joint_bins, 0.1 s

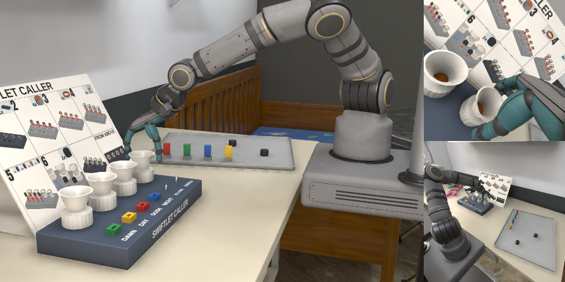R joints -70 45 -55 98 36 25 10, 537 207 100, -3 0 -100, 100 -8 -3, 67, tips 13 -1 105, 20 79 106, 6 78 105. Torso joints 532. Base. Camera 68 1139 395, 30 -92 -24, -95 -31 1

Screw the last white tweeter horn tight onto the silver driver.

168 120 168 128 144 129 69 211 128 128 128 128 128 128 128 128 128 129 128 128 128
